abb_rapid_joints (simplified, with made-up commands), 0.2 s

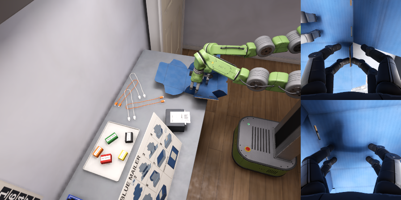R joints -17 23 48 25 39 -117 -36, 605 -38 17, 1 0 -100, -3 100 0, 82, tips 19 -48 147, 18 50 146, -18 48 146, -18 -46 146. L joints -9 33 34 40 44 -128 -34, 657 116 73, 8 1 -100, -4 100 1, 46, tips 19 31 147, 18 -31 146, -18 -7 141, -18 8 142. Torso joints 682. Base. Camera 580 966 1036, 27 -55 -79, -94 -32 -9
T_ROB_R: MoveAbsJ [-16.9,23.3,47.7,25.1,39.3,-117.2,-35.6], v10, fine, tool0;
T_ROB_R: g_MoveTo 81.6;
T_ROB_R: Set_thumb [18.7,-48.0,146.9];
T_ROB_R: Set_index [18.4,49.6,146.3];
T_ROB_R: Set_middle [-18.4,47.9,146.4];
T_ROB_R: Set_ring [-18.4,-46.1,146.3];
T_ROB_L: MoveAbsJ [-8.7,32.9,33.7,39.8,44.1,-127.6,-33.9], v10, fine, tool0;
T_ROB_L: g_MoveTo 46.0;
T_ROB_L: Set_thumb [18.6,31.3,146.8];
T_ROB_L: Set_index [18.4,-30.8,146.4];
T_ROB_L: Set_middle [-18.4,-7.0,141.4];
T_ROB_L: Set_ring [-18.4,7.6,141.9];
Set_torso [682.2];
Set_base [0.0,0.0,0.0];

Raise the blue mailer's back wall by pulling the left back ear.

T_ROB_R: MoveAbsJ [-16.9,23.5,46.4,25.0,38.7,-116.0,-36.2], v30, fine, tool0;
T_ROB_R: g_MoveTo 81.9;
T_ROB_R: Set_thumb [18.7,-47.9,146.9];
T_ROB_R: Set_index [18.4,49.8,147.1];
T_ROB_R: Set_middle [-18.4,48.3,146.5];
T_ROB_R: Set_ring [-18.4,-44.3,147.3];
T_ROB_L: MoveAbsJ [-9.1,27.7,38.4,41.9,46.4,-131.0,-31.4], v150, fine, tool0;
T_ROB_L: g_MoveTo 46.3;
T_ROB_L: Set_thumb [18.6,30.9,146.3];
T_ROB_L: Set_index [18.4,-30.2,146.8];
T_ROB_L: Set_middle [-18.4,3.6,135.9];
T_ROB_L: Set_ring [-18.4,-3.1,136.1];
